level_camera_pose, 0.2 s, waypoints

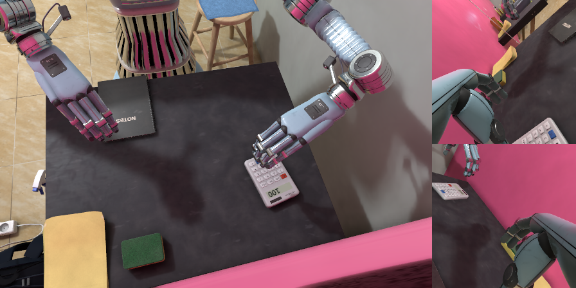R -240 599 350, 3 100 -2, 67 -4 -74, 108, tips 16 23 126, 25 155 127, 7 155 127, -11 156 122, -28 156 103. L 203 628 294, 5 99 -11, 89 0 45, 108, tips 16 -24 126, 25 -155 127, 7 -155 127, -12 -156 122, -28 -156 103. Camera 774, 6 91 42, 100 -7 0
R440650338503600498567496426108t500500500i500500500m500500500r500500500l500500500 L551657323505599489589500545108t500500500i500500500m500500500r500500500l500500500

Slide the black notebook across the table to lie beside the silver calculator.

R439654343505600498578495438108 Lt500502500l499500501
